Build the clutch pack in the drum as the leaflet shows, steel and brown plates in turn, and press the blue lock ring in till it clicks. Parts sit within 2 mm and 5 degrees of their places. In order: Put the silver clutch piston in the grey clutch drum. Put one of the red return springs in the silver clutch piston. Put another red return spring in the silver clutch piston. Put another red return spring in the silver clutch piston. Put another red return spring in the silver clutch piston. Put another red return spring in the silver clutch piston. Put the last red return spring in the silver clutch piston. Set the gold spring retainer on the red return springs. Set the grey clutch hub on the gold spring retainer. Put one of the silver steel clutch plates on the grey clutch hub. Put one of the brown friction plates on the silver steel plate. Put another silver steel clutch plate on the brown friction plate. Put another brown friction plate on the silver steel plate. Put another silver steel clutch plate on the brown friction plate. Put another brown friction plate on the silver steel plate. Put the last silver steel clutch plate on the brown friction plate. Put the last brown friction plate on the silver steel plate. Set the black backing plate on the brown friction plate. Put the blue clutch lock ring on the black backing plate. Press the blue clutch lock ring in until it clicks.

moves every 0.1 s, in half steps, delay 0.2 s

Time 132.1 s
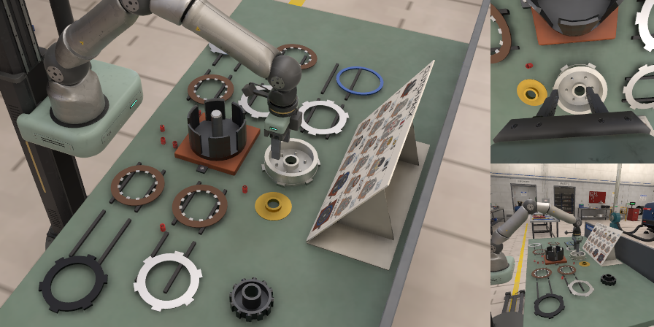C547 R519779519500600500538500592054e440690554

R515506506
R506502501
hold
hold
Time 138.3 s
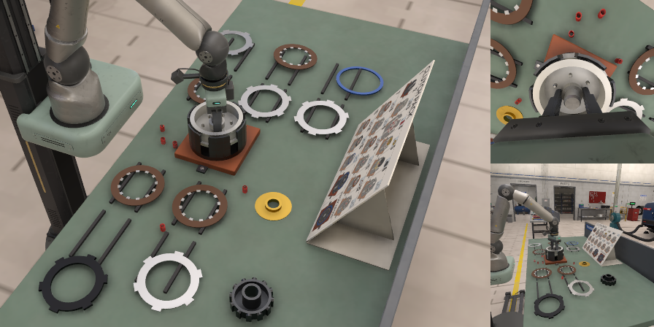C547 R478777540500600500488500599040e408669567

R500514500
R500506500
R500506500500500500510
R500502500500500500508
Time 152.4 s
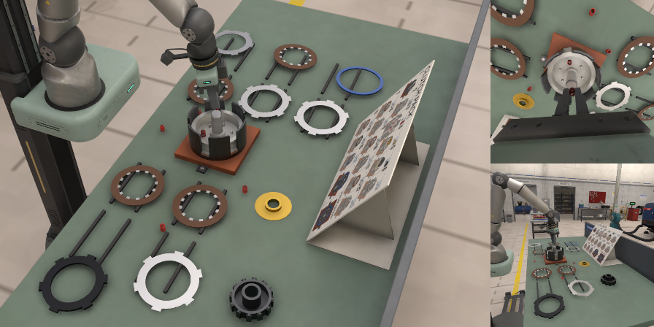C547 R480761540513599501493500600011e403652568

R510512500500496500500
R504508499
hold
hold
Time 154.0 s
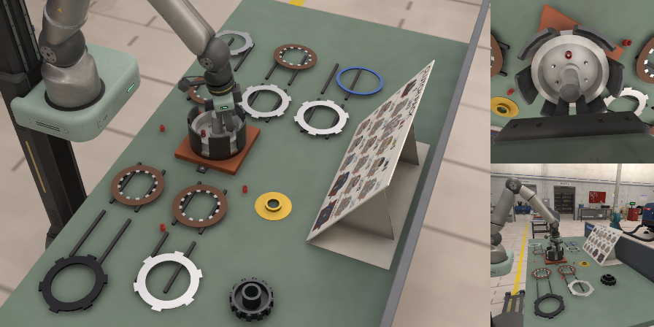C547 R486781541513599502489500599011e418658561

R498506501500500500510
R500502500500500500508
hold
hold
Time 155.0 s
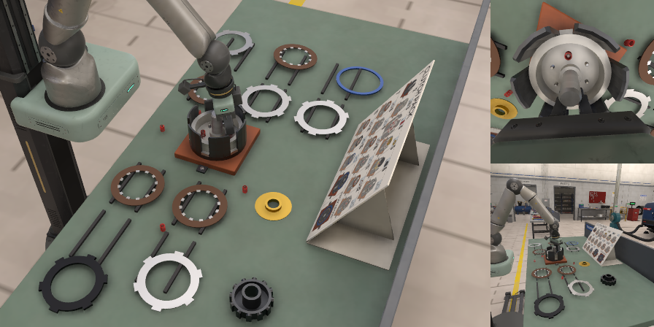C547 R486781541513599501489500599019e418659561

R483428504501502504500
R465448510499506508500
R440472518499508511500
R418492525500506513508
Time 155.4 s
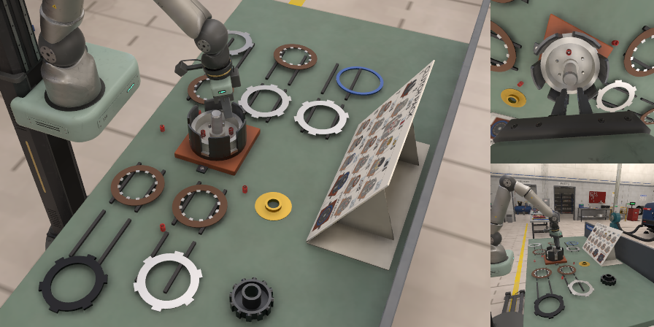C547 R485767541512599502489500599019e410654565

R408506525500506513500
R406516527500508513500
R408532525500508513500
R415548525500508513500
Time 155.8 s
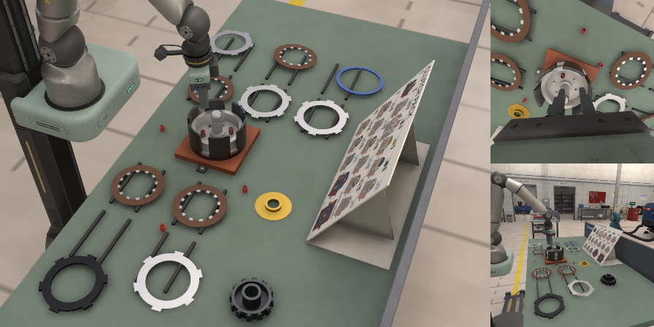C547 R468764546504600500495500600027e399650572

R427560520500508513500
R437564517500506513500
R452554513499506511500
R465538510499504508500
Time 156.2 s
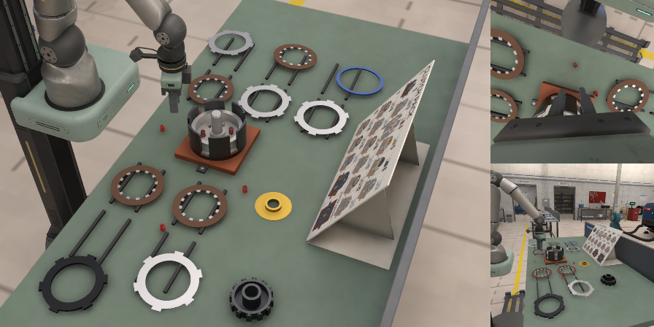C547 R449774551494600500501500600027e394649574

R478524508501502504500
R490512503
R496504501
R500502500
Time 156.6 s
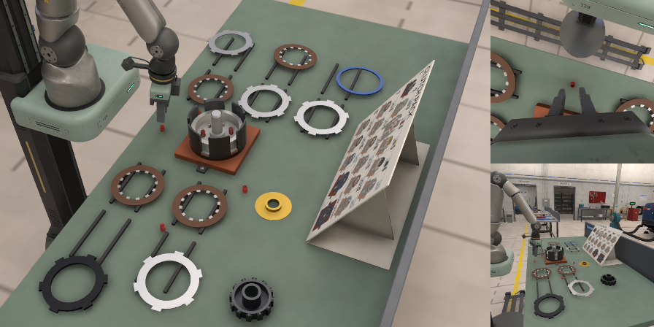C547 R441783554488599501504500600027e399650572

hold
hold
hold
R500508500
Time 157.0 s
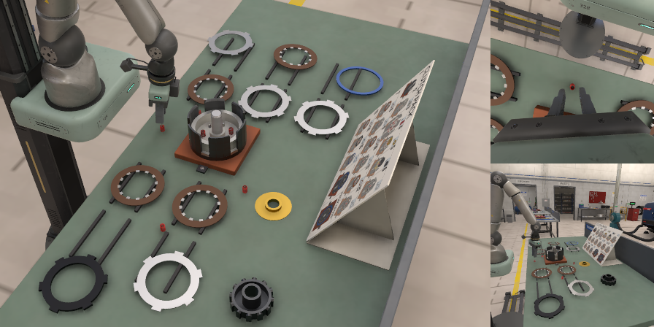C547 R440784554488599501505500600027e400651571

R500520500
R500530500
R500536500
R500532500
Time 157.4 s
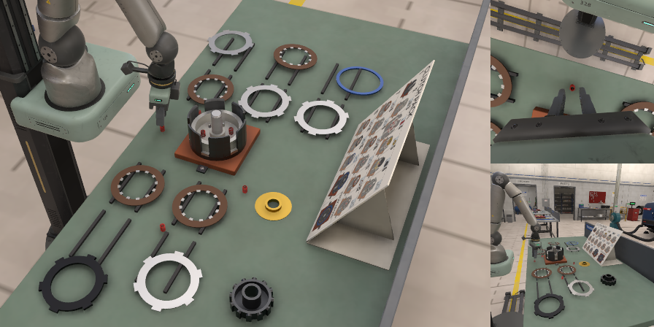C547 R440787554488599501505500600027e402651570

R500522500
R500514500
R500508500
hold
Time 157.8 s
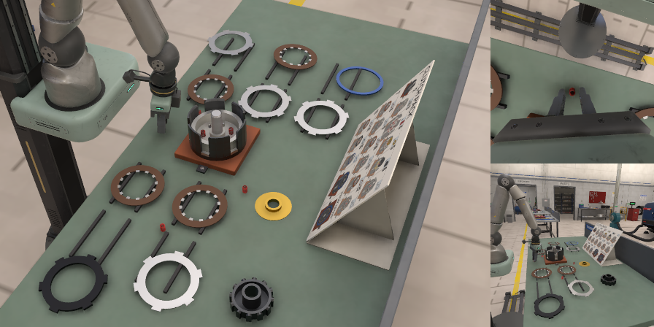C547 R440793554488599501505500600027e409654567

R500500500
R500500500500500500480
R500500500
hold
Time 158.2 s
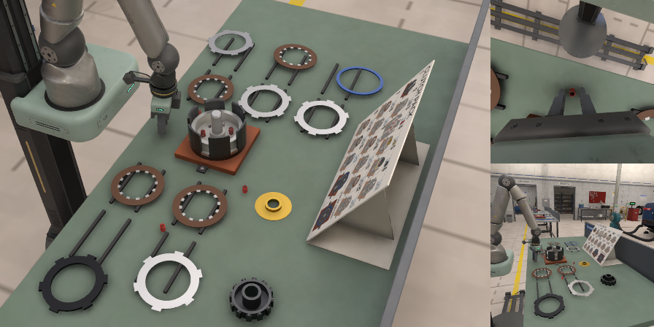C547 R440794554488599501505500600027e410654567

hold
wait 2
R502488499500502500500
R503474500500504500500
R509466498500508500500
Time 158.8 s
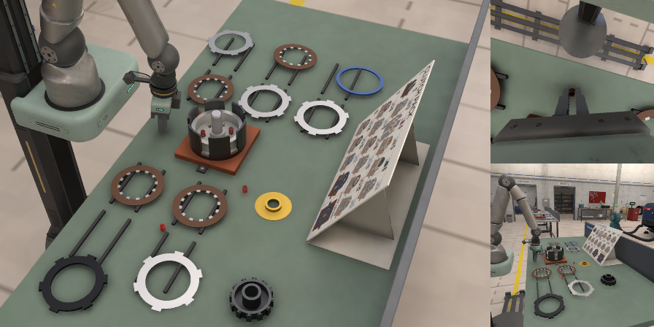C547 R440793554488599501505500600011e410654567

R517460496500514500500
R529450495500520500500
R538442493500524500500
R548432490500528500500
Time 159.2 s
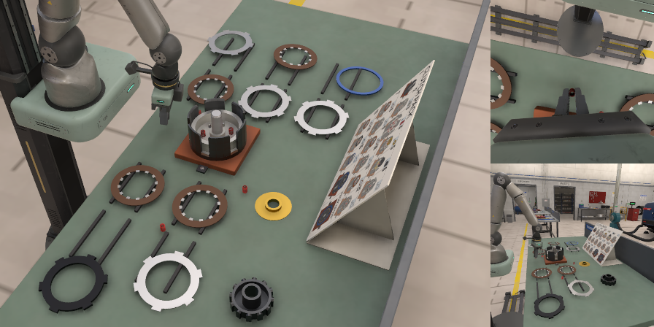C547 R443785553488599502513500599011e404652570

R554428487500532500500
R563436486500534500500
R570452485500532500500
R564474487500526500500
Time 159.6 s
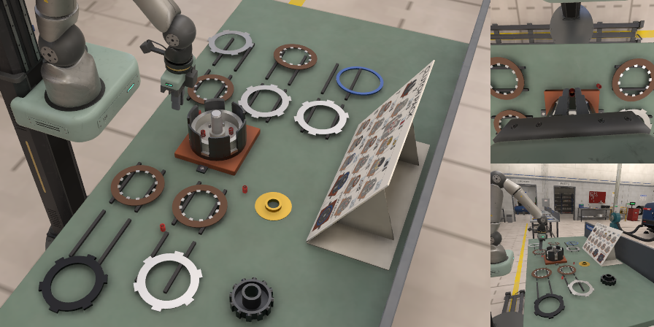C547 R454770551489599504536500593011e398650572

R555490489500520500500
R545498489500516500500
R537504491500514500500
R525506496502510499500
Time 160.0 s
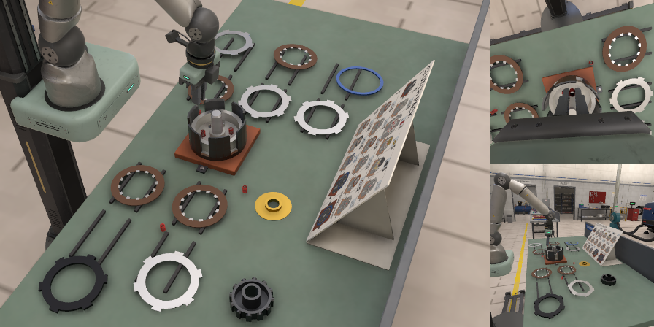C547 R467764548490599506551500586011e405652570

R513508497502506499500
R506504498499502498500
hold
hold
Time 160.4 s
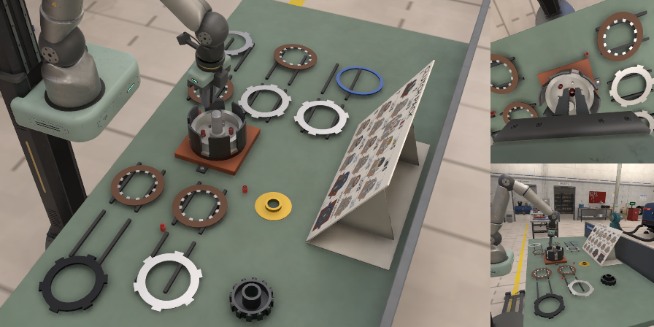C547 R473766547490599507558500581011e410654568

hold
R498510501
R498522501
R500538500
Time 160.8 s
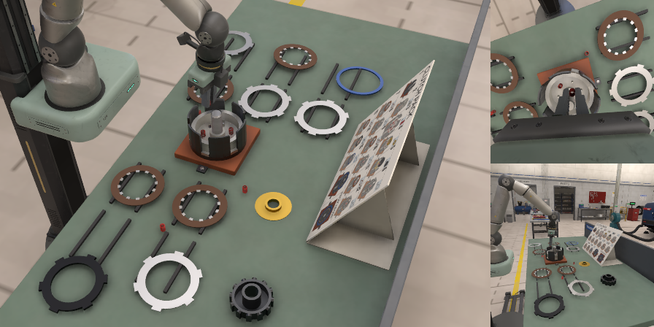C547 R473766547491599507558500581011e410654568

R500550500
R500552500
R500546500
R500534500
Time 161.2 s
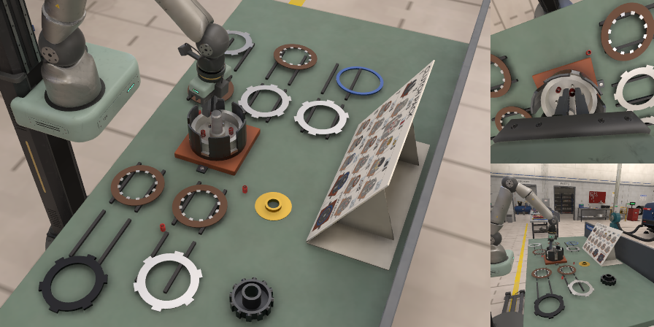C547 R472775547490599507558500581011e414656566

R500524500
R500518500
R500514500
R500510500
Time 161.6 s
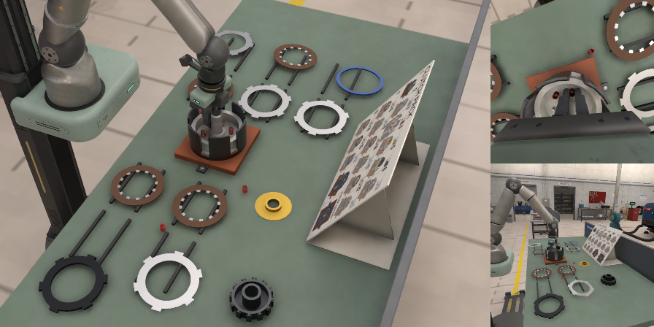C547 R473782547491599507558500581011e419658564

R500506500500500500510
R500502500500500500508
hold
hold
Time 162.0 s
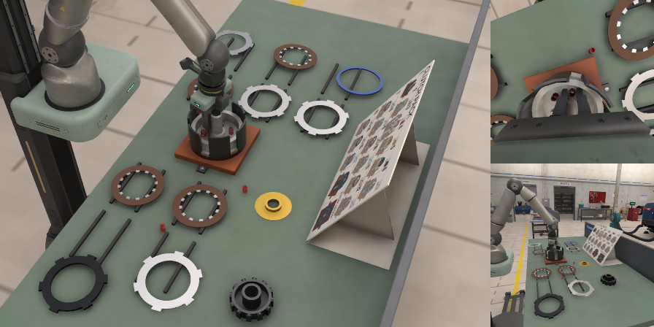C547 R473784547491599507558500581021e421659564

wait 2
R500482500
R500460500
R498434501
R500418503500504500500
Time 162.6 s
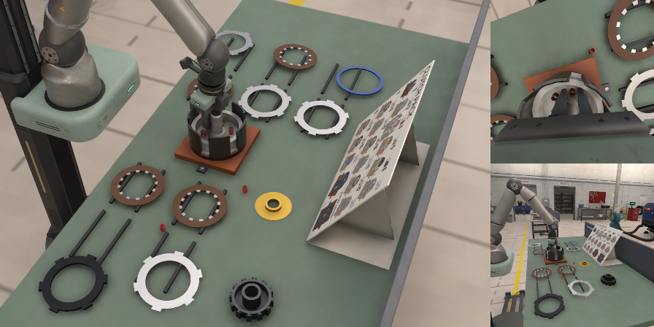C547 R473783547491599507558500581019e419659564

R494432515497512497500
R487460531493518495500
R477496554491524492500
R472526571490528490508
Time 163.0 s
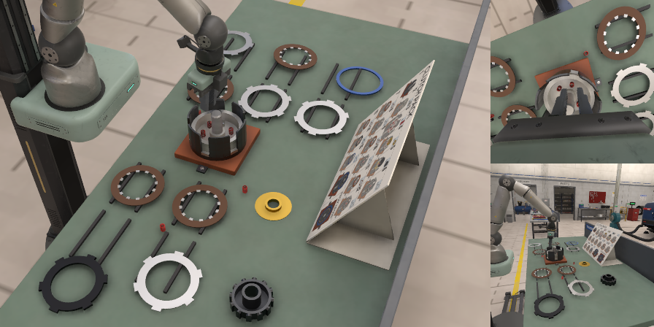C547 R472767548492600506561500579019e409654569

R473554568490530490500
R478570553490528490500
R486564537492522493500
R490546526495516494500
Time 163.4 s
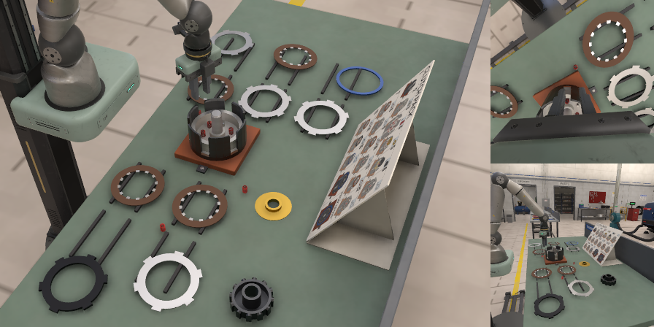C547 R467772562500600499576501565027e403651575

R494528515497510497500
R497514505499504498500
R500506500
hold
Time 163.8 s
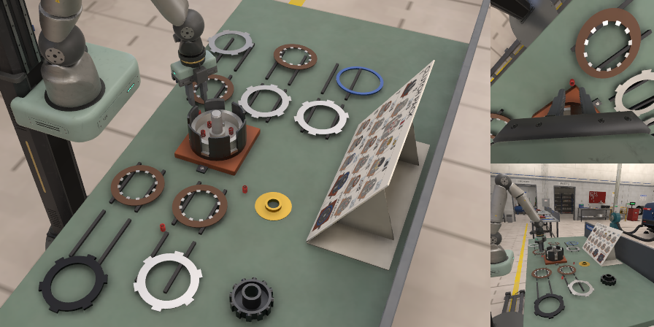C547 R464783568503600494584500554027e408652577

hold
hold
hold
R498510501
R498520501
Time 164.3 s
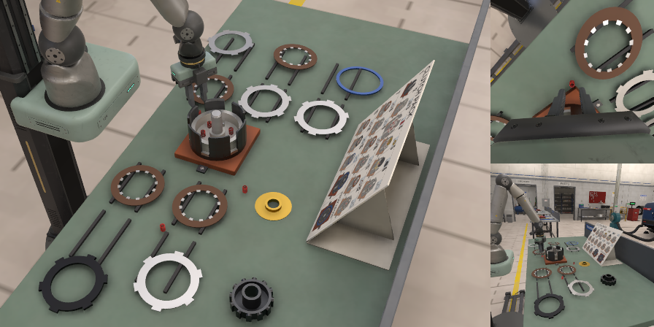C547 R464784568504600494584500554027e408652577

R500530503
R498536504
R500532503
R500524500
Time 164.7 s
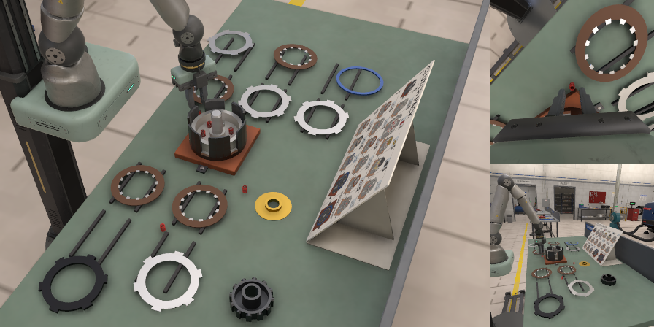C547 R464788569504600494584500554027e412654577

R499514498
R500506500
R500502500
hold
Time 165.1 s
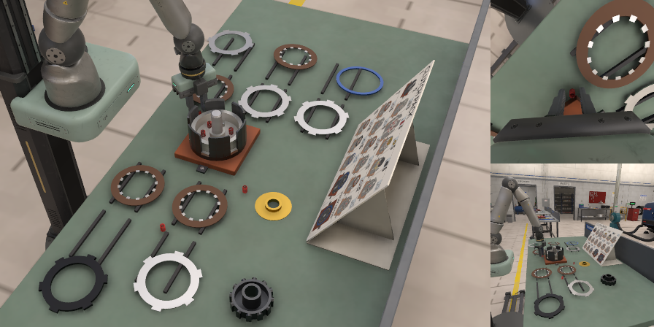C547 R464793569504600494584500554027e417656577

R500500500500502500480
hold
R500500500500500500500
hold
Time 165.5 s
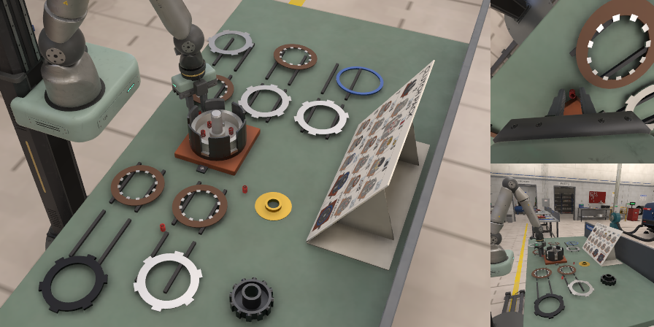C547 R464794569504600494585500553013e417656577

hold
hold
R500484500
R500468500500502500500
R501456494500510500500
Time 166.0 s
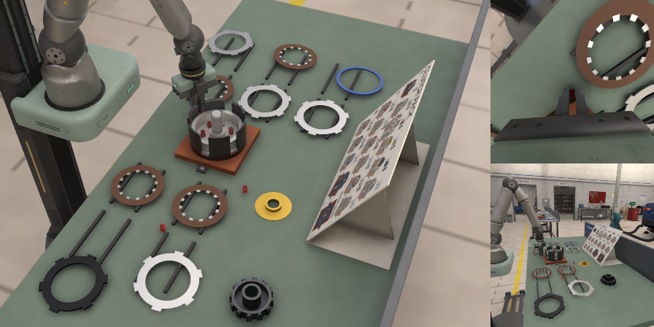C547 R464793569504600494585500553011e417656577

R504448486500518500500
R505438478500526500500
R507430471500532500500
R512430464500536500500
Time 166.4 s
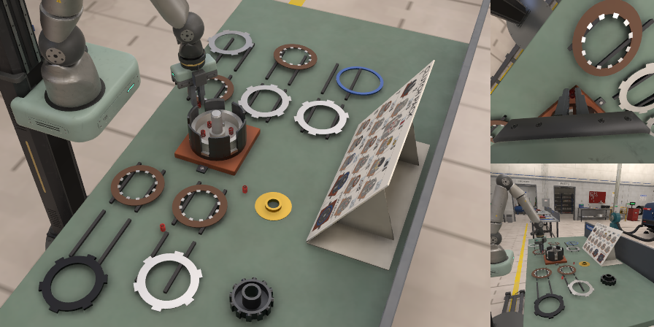C547 R464783567504600494590500544011e409653577

R513434456500536503500
R516448443500536503500
R520464433500536500500
R525478426499534498500
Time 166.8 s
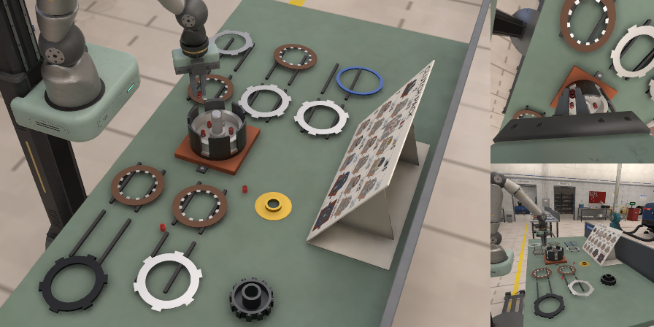C547 R467767558501600493598500519011e399650577

R524486424499534498500
R520494433500530500500
R516502446500526500500
R515508458498522501500
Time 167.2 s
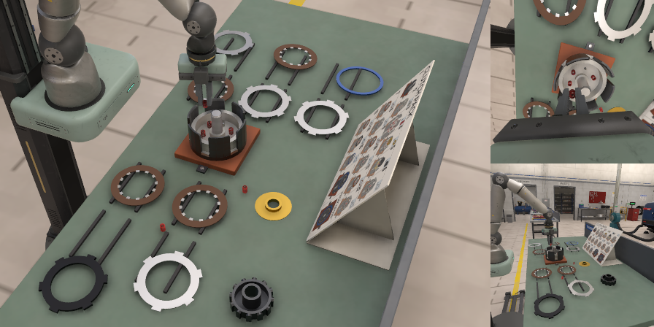C547 R472763542500600493600500492011e403651574

R511512466500516500500
R507512479499510498500
R502510490499506498500
R500506497
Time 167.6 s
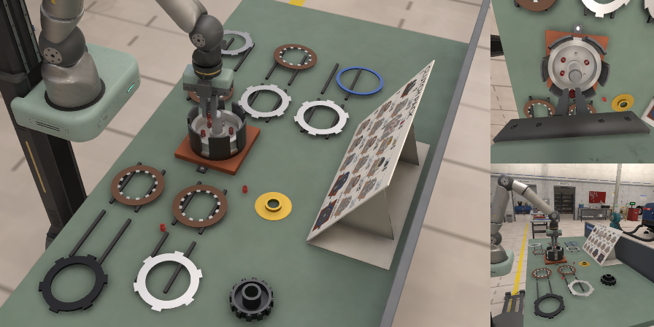C547 R474765533498600494597500477011e410653571

R500502500500502500500
R500500500
hold
R500502500
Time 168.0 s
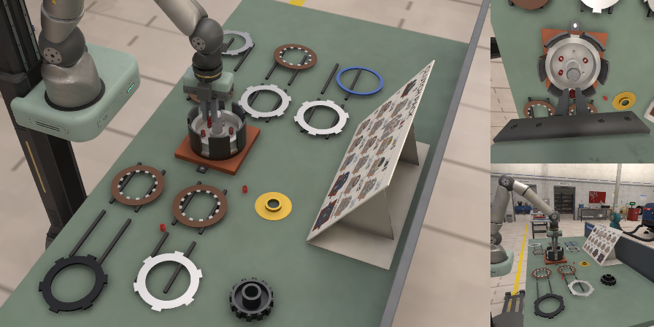C547 R475766532499600493597500475011e411654571

R498508501
R498520501
R500538500
R502550499
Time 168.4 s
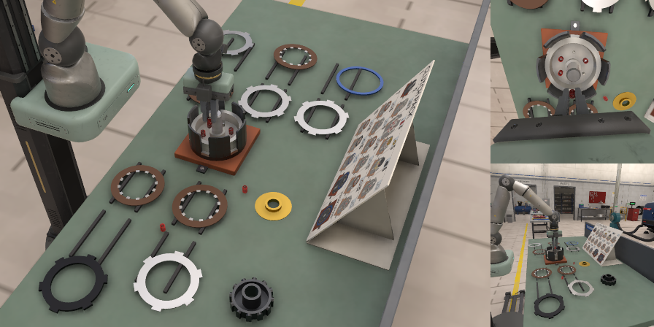C547 R474767532499600493597500475011e411654570

R500552500
R498546501
R500536500
R500524500
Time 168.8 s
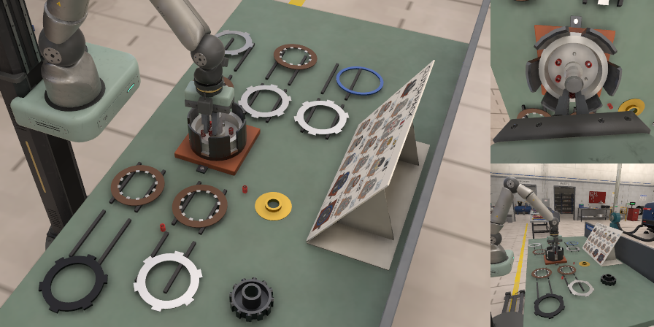C547 R474778532498600493597500475011e417657569

R500518500
R500514500
R500510500
R500504500500500500510
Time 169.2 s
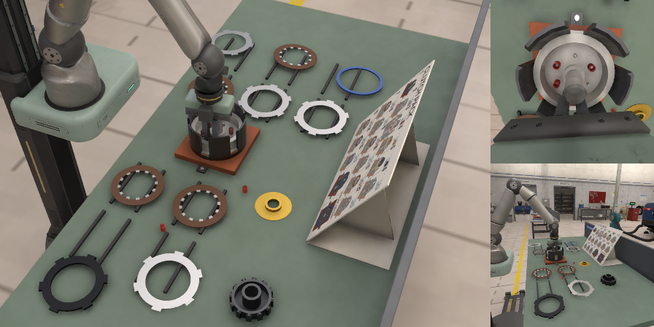C547 R474783532498600493597500475011e421659567

R500502500500500500508
hold
hold
hold
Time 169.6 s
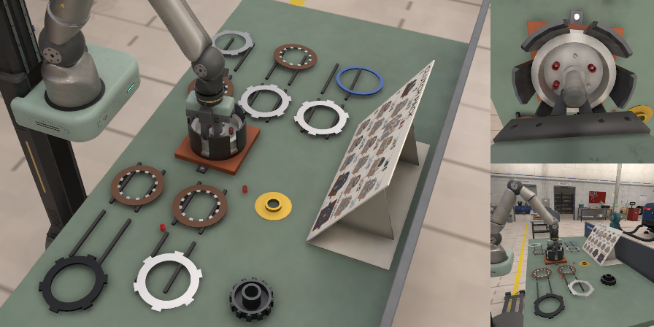C547 R475784532498600493597500475019e422659567

hold
R500482500
R500462500
R500434500
R500416497500498500500
R492428483501492502500
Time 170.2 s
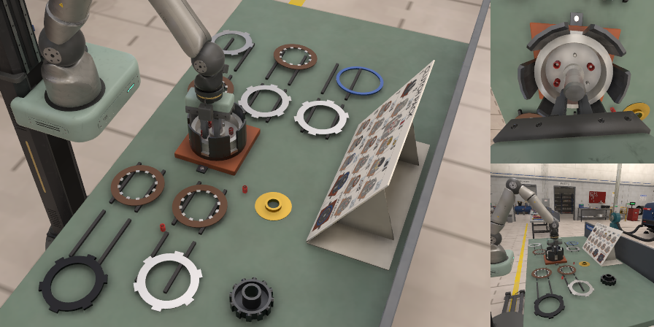C547 R474780532498600493597500475019e419658568

R485458466501484502500
R477492439503480500500
R466516419503480500508
R463528406503478500500
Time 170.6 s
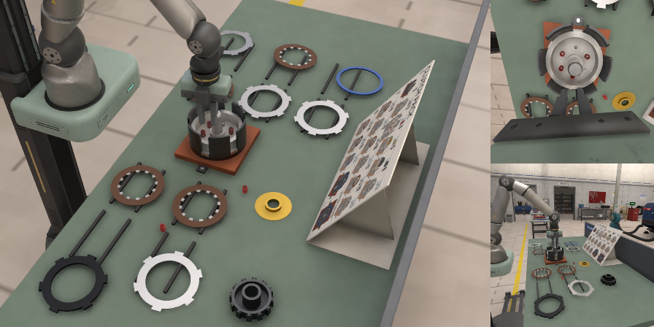C547 R473765528499600493598500481019e410654569

R462530405503478500500
R461532406503478500500
R462532408503478500500
R462532408503478500500
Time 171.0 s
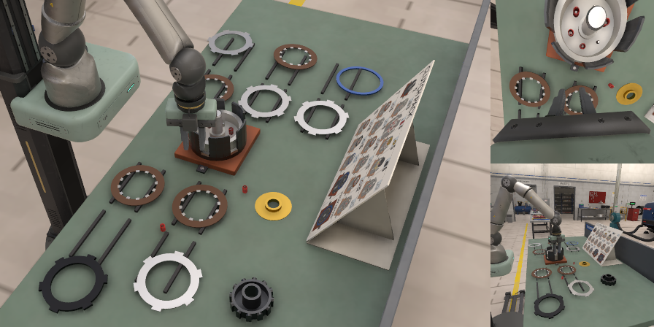C547 R465770509499600496600501497027e413656560

R461532406502476499500e501526430
R462532408502478499500
R463528412503480500500
R472524430501482502500
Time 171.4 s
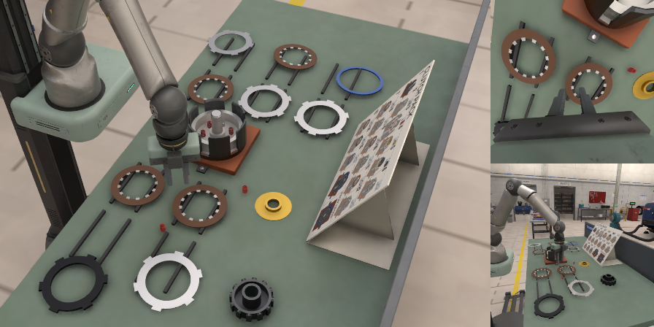C547 R456778488500600498599500515027e415662546

R479518448500488500500
R488510469500492500500
R492504483
R498502494
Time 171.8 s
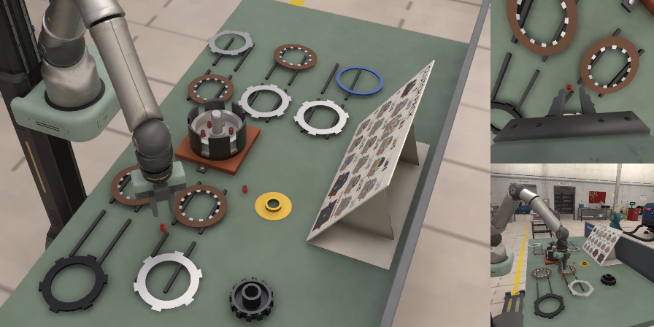C547 R449783472500600500596500528027e414668534

hold
hold
hold
hold
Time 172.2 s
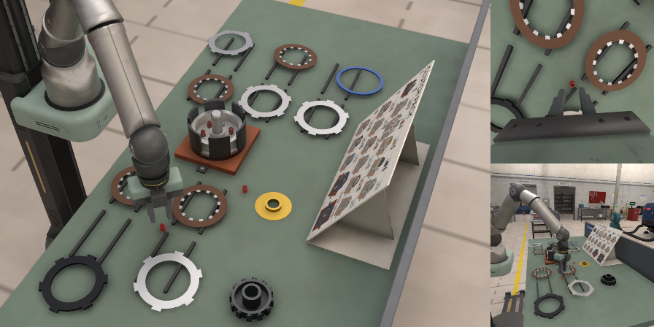C547 R448784470500600500596500529027e414669532

R498510501
R498520501
R500530503
R500536503
R501532502
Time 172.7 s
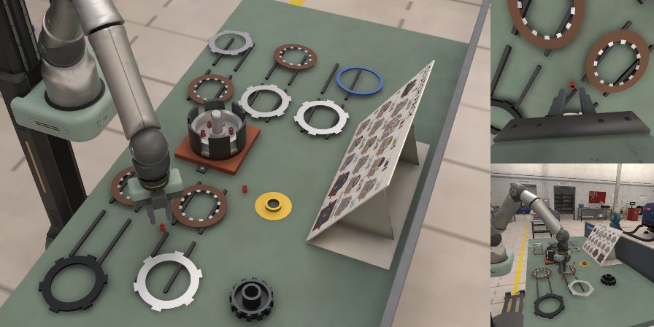C547 R448786470500600500596500529027e415670531

R500524500
R500514500
R500508500
hold
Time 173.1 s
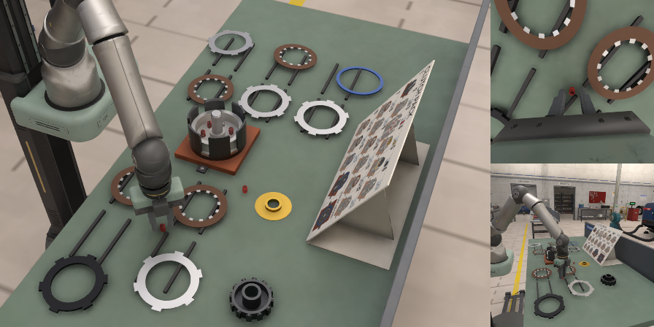C547 R448792470500600500596500529027e417673529

hold
R500500500500500500480
hold
hold
